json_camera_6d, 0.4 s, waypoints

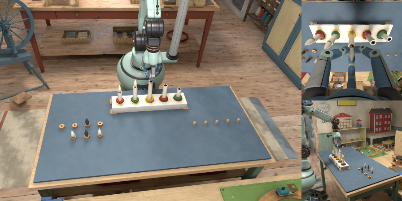R 2 -119 1144, -5 73 69, 93 29 -24, 13, tips 0 -14 146, 13 7 146, -13 7 146. Base. Camera 913, 6 -72 -69
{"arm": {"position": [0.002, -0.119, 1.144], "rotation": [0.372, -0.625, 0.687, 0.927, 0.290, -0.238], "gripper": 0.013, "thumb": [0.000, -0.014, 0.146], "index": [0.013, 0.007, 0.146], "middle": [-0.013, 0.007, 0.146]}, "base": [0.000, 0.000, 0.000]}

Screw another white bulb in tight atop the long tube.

{"arm": {"position": [0.002, -0.112, 1.150], "rotation": [0.372, -0.625, 0.686, 0.927, 0.290, -0.238], "gripper": 0.000, "thumb": [0.000, -0.005, 0.142], "index": [0.003, 0.001, 0.140], "middle": [-0.003, 0.000, 0.141]}, "base": [0.000, 0.000, 0.000]}
